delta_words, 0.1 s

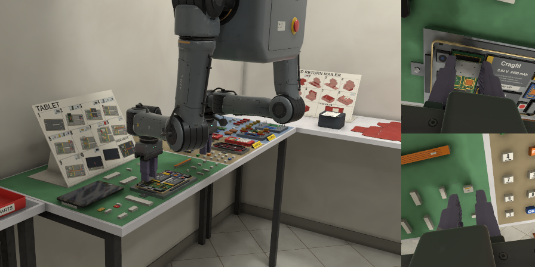R 37 529 1738, 0 100 0, 53 0 85, 21. L -158 542 1457, 0 100 0, 51 0 86, 31. Base. Camera 583, 1 26 97, 100 -3 0

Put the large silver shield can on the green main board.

R right 0 L down 3 near 1 close 2 B500500500
